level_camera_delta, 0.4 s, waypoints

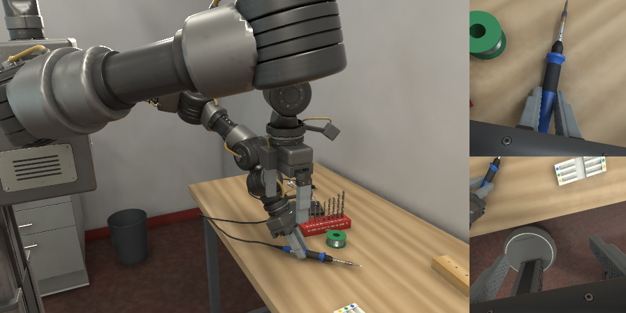R 84 311 628, 0 100 0, 36 0 -93, 110. L 154 550 824, 44 86 -25, -48 0 -88, 18. Camera 1416, -1 32 95, 100 4 0

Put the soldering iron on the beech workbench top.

R500500500 L500501501501500501538
